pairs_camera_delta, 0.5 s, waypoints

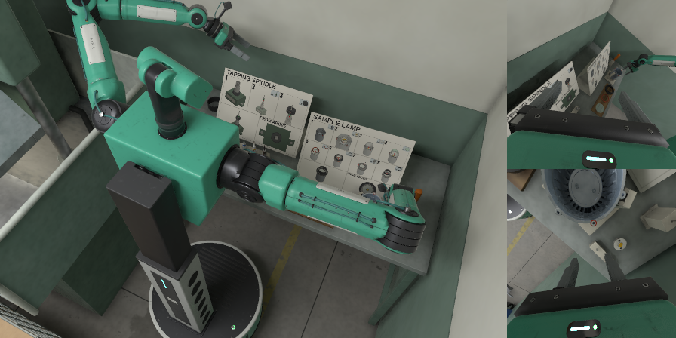R 504 217 1505, 6 62 78, 85 -45 29, 50. L -26 -432 1473, 80 46 37, 1 62 -78, 110. Base. Camera 2283, -1 -59 -81

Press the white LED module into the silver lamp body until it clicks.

R: position x=+74 y=-7 z=+23 rotation rx=+5.1 ry=+34.8 rz=+45.9 | L: position x=+1 y=+0 z=+0 rotation rx=+0.0 ry=+0.0 rz=-0.1 | base forward=+0 left=+0 turn_left=+0.0
